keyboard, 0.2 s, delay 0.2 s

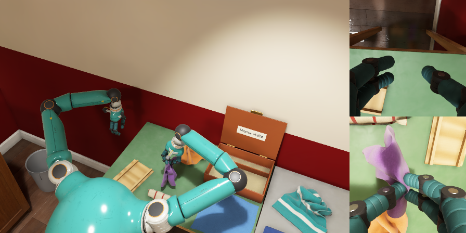R -24 1178 997, -27 95 12, -86 -30 42, 0, tips 0 -11 145, 12 3 146, -12 3 147. L -296 1190 1231, 1 100 1, 43 -1 90, 34, tips 0 26 146, 12 -24 147, -12 -25 147. Base. Camera 1336, 0 66 75, 100 0 0

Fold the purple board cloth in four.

R> d33 s15 k2 l4
